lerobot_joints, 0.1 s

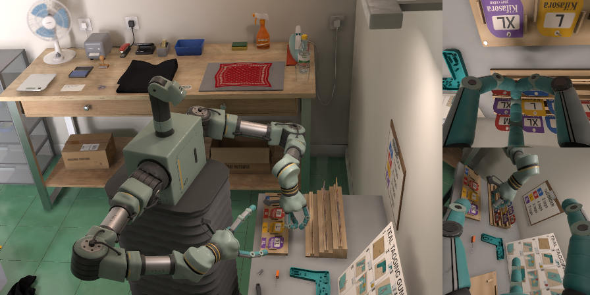R joints -25 100 11 124 -5 39 132, 403 -220 278, 31 93 -20, 89 -21 40, 142, tips 0 -82 147, 71 41 147, -71 41 147. L joints 76 23 -79 109 109 -120 76, 482 54 82, 18 -2 -98, -67 73 -14, 4, tips 0 9 133, 9 -5 133, -10 -6 147. Torso joints 353. Base. Camera 875 -1336 1383, -36 75 -55, 92 38 -8
{"right_j1.pos": -24.7, "right_j2.pos": 100.3, "right_j3.pos": 10.7, "right_j4.pos": 124.1, "right_j5.pos": -5.4, "right_j6.pos": 39.0, "right_j7.pos": 131.9, "right_grip.pos": 100, "right_thumb_x.pos": 0.0, "right_thumb_y.pos": -81.8, "right_thumb_z.pos": 146.7, "right_index_x.pos": 70.7, "right_index_y.pos": 40.8, "right_index_z.pos": 146.7, "right_middle_x.pos": -70.7, "right_middle_y.pos": 40.8, "right_middle_z.pos": 146.7, "left_j1.pos": 75.6, "left_j2.pos": 22.8, "left_j3.pos": -78.8, "left_j4.pos": 109.2, "left_j5.pos": 109.5, "left_j6.pos": -119.6, "left_j7.pos": 76.5, "left_grip.pos": 3, "left_thumb_x.pos": 0.0, "left_thumb_y.pos": 9.2, "left_thumb_z.pos": 132.6, "left_index_x.pos": 8.5, "left_index_y.pos": -4.7, "left_index_z.pos": 132.6, "left_middle_x.pos": -9.7, "left_middle_y.pos": -6.0, "left_middle_z.pos": 146.6, "t1.pos": 353.3, "forward.pos": 0.0, "left.pos": 0.0, "turn_left.pos": 0.0}

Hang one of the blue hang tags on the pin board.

{"right_j1.pos": -24.9, "right_j2.pos": 100.3, "right_j3.pos": 10.8, "right_j4.pos": 124.1, "right_j5.pos": -5.4, "right_j6.pos": 38.9, "right_j7.pos": 131.8, "right_grip.pos": 100, "right_thumb_x.pos": 0.0, "right_thumb_y.pos": -81.8, "right_thumb_z.pos": 146.7, "right_index_x.pos": 70.7, "right_index_y.pos": 40.8, "right_index_z.pos": 146.8, "right_middle_x.pos": -70.7, "right_middle_y.pos": 40.8, "right_middle_z.pos": 146.8, "left_j1.pos": 78.2, "left_j2.pos": 22.9, "left_j3.pos": -87.8, "left_j4.pos": 119.0, "left_j5.pos": 94.6, "left_j6.pos": -126.9, "left_j7.pos": 91.6, "left_grip.pos": 2, "left_thumb_x.pos": 0.0, "left_thumb_y.pos": 9.4, "left_thumb_z.pos": 133.0, "left_index_x.pos": 8.6, "left_index_y.pos": -4.9, "left_index_z.pos": 132.0, "left_middle_x.pos": -9.3, "left_middle_y.pos": -5.7, "left_middle_z.pos": 146.4, "t1.pos": 353.5, "forward.pos": 0.0, "left.pos": 0.0, "turn_left.pos": 0.0}
